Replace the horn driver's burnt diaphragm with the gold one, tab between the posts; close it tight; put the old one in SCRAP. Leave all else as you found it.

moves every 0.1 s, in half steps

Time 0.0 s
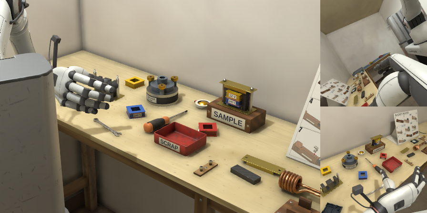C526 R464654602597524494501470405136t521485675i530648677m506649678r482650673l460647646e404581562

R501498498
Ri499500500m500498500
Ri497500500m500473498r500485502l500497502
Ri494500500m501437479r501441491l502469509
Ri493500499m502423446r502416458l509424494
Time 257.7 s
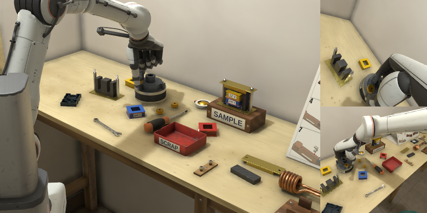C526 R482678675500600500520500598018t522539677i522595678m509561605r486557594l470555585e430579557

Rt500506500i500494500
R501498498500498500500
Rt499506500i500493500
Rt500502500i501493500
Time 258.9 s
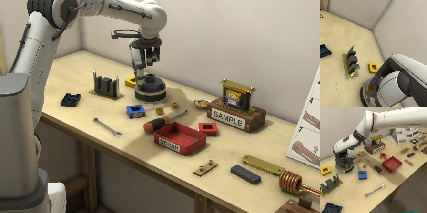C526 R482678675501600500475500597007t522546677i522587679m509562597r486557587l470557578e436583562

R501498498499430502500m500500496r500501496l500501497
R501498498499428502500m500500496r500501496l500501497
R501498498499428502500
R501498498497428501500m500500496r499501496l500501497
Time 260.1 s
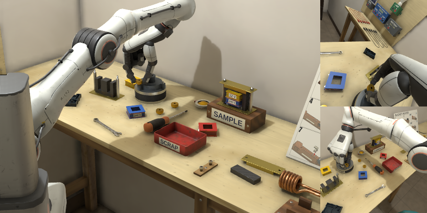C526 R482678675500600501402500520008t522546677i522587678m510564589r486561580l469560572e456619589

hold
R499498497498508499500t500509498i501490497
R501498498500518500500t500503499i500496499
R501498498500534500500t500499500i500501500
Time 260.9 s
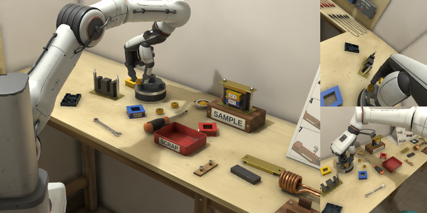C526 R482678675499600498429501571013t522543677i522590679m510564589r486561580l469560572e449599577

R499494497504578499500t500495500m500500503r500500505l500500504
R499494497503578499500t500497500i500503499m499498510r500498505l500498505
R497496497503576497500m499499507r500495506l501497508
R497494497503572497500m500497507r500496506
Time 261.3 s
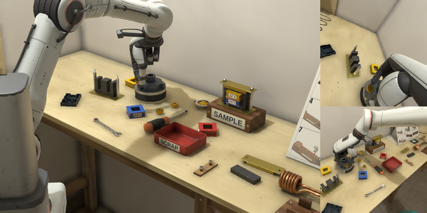C526 R482678675499600498479501598018t522539677i522595678m509561598r486557587l469556580e439585565

R497494495503566497500i499499500m500498505r500498505l500500504
R497496497503556497500m500499505r500500503l501500502
R498498499503540497500r500500503l501500502
R498498499503526499500i500499500m500501502
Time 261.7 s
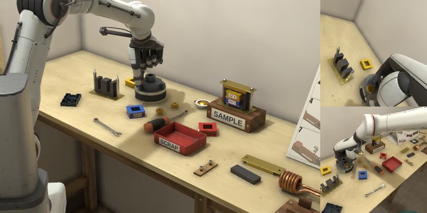C526 R482678675499600500517500599017t522539677i521595678m509560603r486556592l470556583e431580558

R498498499501512498500m500501502r500501502l500499502
Rm500501502r500501502
R498498499501500498500m499502502
hold
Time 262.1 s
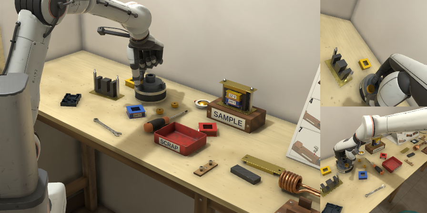C526 R482678675500600500520500598018t522539677i521595678m509561605r486557594l469555585e430579558

Rl501500500
Rt500504500i500495500
Rt500505500
R499498497i500495500
R499498496500498500500t499504500i500494500
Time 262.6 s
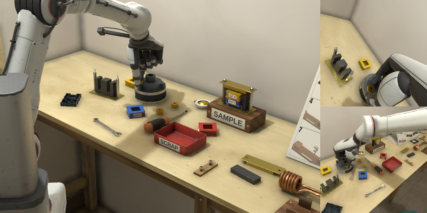C526 R482678675500600500520500598012t522543677i522590678m509562605r486557594l470555585e430579558

Rt500499500i501494500
R501498498500498500500i500497500
R498498499500492500500t500504499i500495498m500500499r500500499l500500499
R499498497500480500500t500510498i501491497m500500496r500500496l500500496
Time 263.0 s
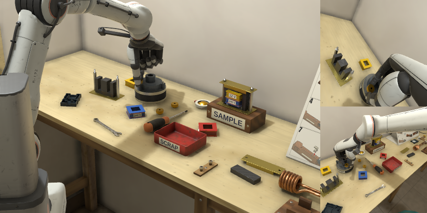C526 R482678675500600500516500599011t522543677i522588679m508562605r486557594l470555585e430579558

R499498497498464499500t501514497i502487496m500500495l501500496
R501498498500450500500t501512497r500500496l501501496
R501498498499440502500m500500496r500500496l501501496
R499498497499434502500t500511497m500500496r500500496
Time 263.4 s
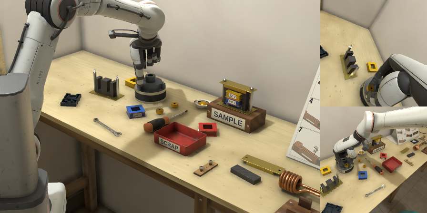C526 R482678675501600500481501598008t522545677i522587678m509562600r486557588l470556580e436583562

R499498497499430502500m500500496r500501496l501501497
R501498498499428502500m500500496r499501496l500501497
R501500498499428502500m500500496r499501496l500501497
R499500497497428501500m500500496r499501496l500501497
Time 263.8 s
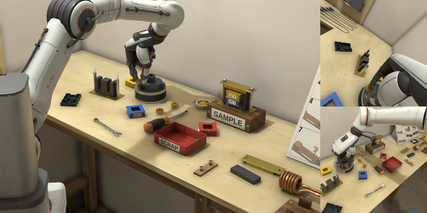C526 R482678675501600501433500574009t522545677i522587678m509563595r486558583l470558576e446593572

R499498497497430501500m500500496l500501497
R499500497497436501500m500501496r500502498
R499500497497444501500
R499500497496456501500
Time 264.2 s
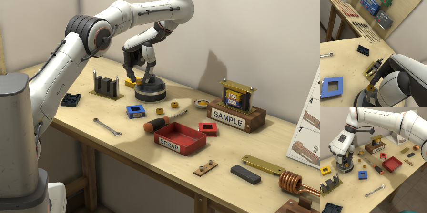C526 R482678675501600502406500534009t522545677i522587678m509564590r486559580l469559573e453610584

R499500497496470501500m500500499r499502499l500501499
R499500497496484501500
hold
R499500497498500499500
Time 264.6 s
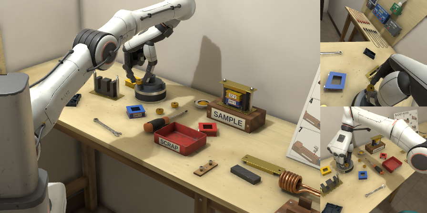C526 R482678675500600500402500520009t522545676i522587678m509564589r485561580l469560572e456620590

hold
hold
R499500496500508500500t500508498i501491497
R501498496500518500500t500503499i500497499
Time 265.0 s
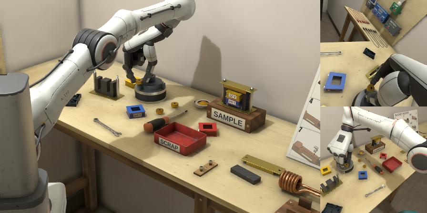C526 R482678675500600500403500523009t522545677i522587678m509564589r485561580l469560572e456618589

R501498498500534500500t500499500i500501500
R501496498500550500500i500501500
R499494496503562499500t501498500i500502500
R499494497503572499500t501497500i500502500
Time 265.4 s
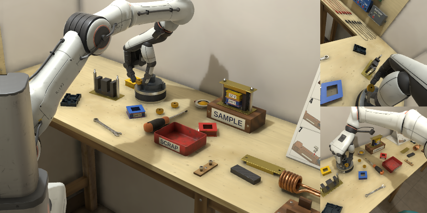C526 R482678675500600499416501554012t522544676i522590678m509564589r485561580l469560572e451603580

R499494497503576499500t500495500i499505500m500499502r500499502l500499502
R499494497504578499500m500500503r500498506
R497494495504578499500m500499510r500498505l501497507
R497494495503578497500m500499506r500498509l502496506
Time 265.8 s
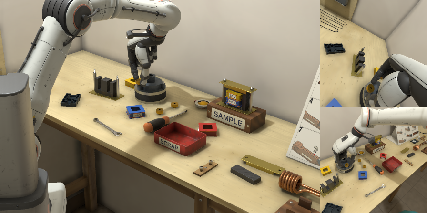C526 R482678675499600498459501591018t522539676i521595678m509563593r486559584l468558575e441588567

R497496497503572497500i500499500m500499510l501498507
R499496497503566497500m500500508r500499507l501499505
R499496497503556499500r500500503l500501504
R498498499503542499500r500500503l501500503
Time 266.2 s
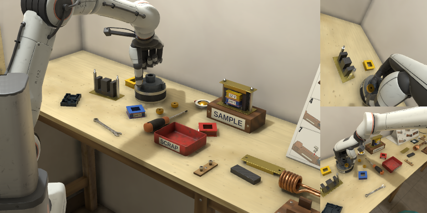C526 R483677675499600499508501600018t522539676i521594678m509562604r486557593l469555583e432580559

R496500499503526497500r500500501
R498500499501512496500
hold
hold
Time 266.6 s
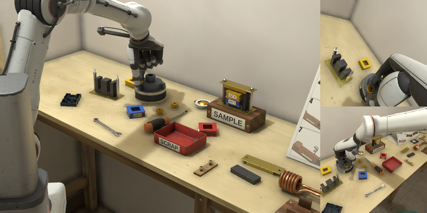C526 R482678675500600500520500598018t522539676i521594678m509562605r486557594l470555585e430579558

R499496497
Rt499504500i500494500
R499498497
R499500497500498500500t500504500i501493499
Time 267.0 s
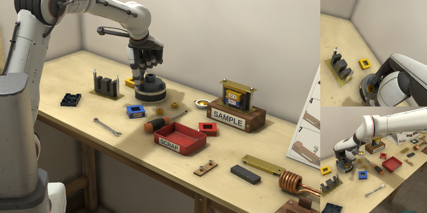C526 R482678675500600500520500598013t521542676i521590679m509562605r486557594l470555585e430579557

Rt500504500i501493499
R501498498t500504500i500498500
R501498498500498500500t500499500
R499498497500492500500t501504499i501494498m500500499r500500499l500500499
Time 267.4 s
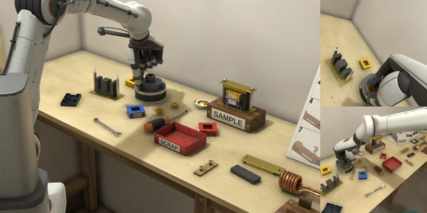C526 R482678675500600500519500598010t521544677i522588679m509562605r486557594l470555585e430579558

R499498497500480500500t501509497i502489496m500500495r500500496l501500496
R499498497500464500500t501512497i502487496
R499498497500450500500m500500495r500500496l501501496
R501498498499440502500m500500496r500500496l501501496
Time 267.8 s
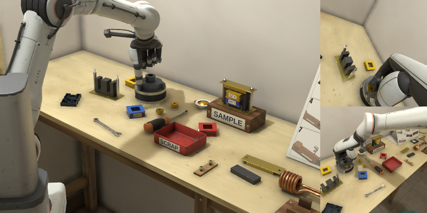C526 R482678675501600500493500600008t522545676i522587678m509562600r486557590l470556581e434581560

R501498498499432502500i502487496m500500496r500501496
R501498498499428502500m500500496r500501496l501501497
R499498497499428502500t499510497m500500496r500501496l500501497
R499498497499430502500m500500496r500501496l500501497
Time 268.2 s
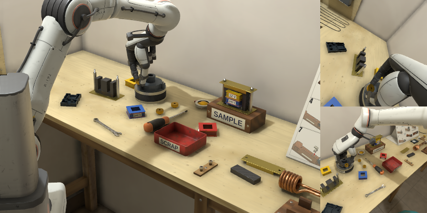C526 R482678675501600500444500583008t522545676i522586678m510562595r486558585l470557576e444590569

R499498497497428501500t499511497m500500496r500501496l500501497
R501498498497428501500m500501496
R501500498497434501500r499502498l500501498
R499500497497444501500
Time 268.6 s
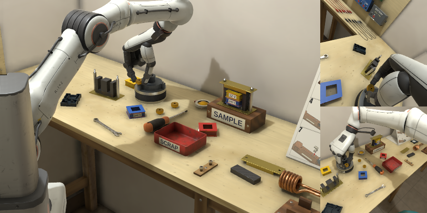C526 R482678675501600501410500544008t522545676i522587678m510563590r486559581l470558573e452606582

R499498497497456501500
R499498497496468501500m499501499r500502499l500501500
hold
R499500497498496499500
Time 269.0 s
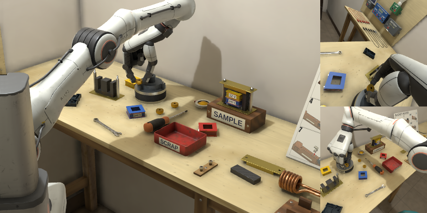C526 R482678675500600501402500521009t522545676i522587678m509564589r486561580l469560572e456619589

hold
hold
R501498496498508499500t499508498i501490497
R501498496498518499500t500503499i501497499
